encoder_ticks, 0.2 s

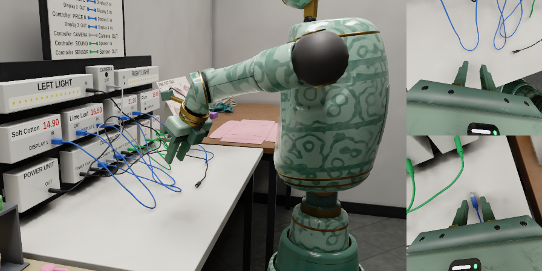R joints 70 52 -85 101 63 -73 86, 558 -285 43, 50 -5 -87, -10 -100 0, 28. L joints 77 101 -85 138 90 -55 26, 365 353 158, 44 -25 -86, -49 -87 0, 28. Torso joints 334. Base. Camera 36 1252 425, 27 -94 -22, -96 -27 0
2846,2644,1076,3198,2760,1216,3032,28,2923,3201,1076,3616,3072,1427,2341,28,334,0,0,2048

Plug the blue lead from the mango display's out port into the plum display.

2840,2650,1076,3202,2748,1237,3013,28,2923,3201,1076,3617,3072,1427,2342,28,334,0,0,2048
